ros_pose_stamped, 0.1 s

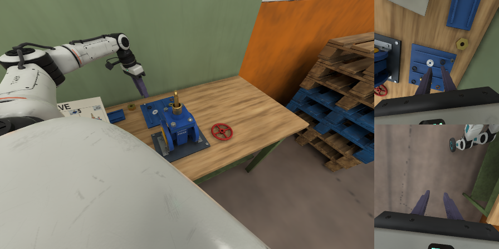R 382 -588 1128, 0 0 -100, 40 92 0, 45. L 429 620 914, 10 -10 -99, 4 99 -10, 29. Base. Head 40 49. Camera 130 50 1332, 50 43 -75, 64 -76 0
right_pose: {position: {x: 0.3815, y: -0.5878, z: 1.1277}, orientation: {x: 0.205, y: 0.979, z: 0.000, w: 0.002}}
right_gripper: {position: 0.0454}
left_pose: {position: {x: 0.4290, y: 0.6202, z: 0.9139}, orientation: {x: 0.016, y: 0.997, z: -0.049, w: 0.049}}
left_gripper: {position: 0.0290}
base: {forward: 0.0000, left: 0.0000, turn_left: 0.000}
head: {pan: 0.700, tilt: 0.850}

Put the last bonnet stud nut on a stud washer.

right_pose: {position: {x: 0.3816, y: -0.5878, z: 1.1277}, orientation: {x: 0.205, y: 0.979, z: 0.000, w: 0.002}}
left_pose: {position: {x: 0.4322, y: 0.6361, z: 0.9069}, orientation: {x: -0.063, y: 0.995, z: -0.049, w: 0.056}}
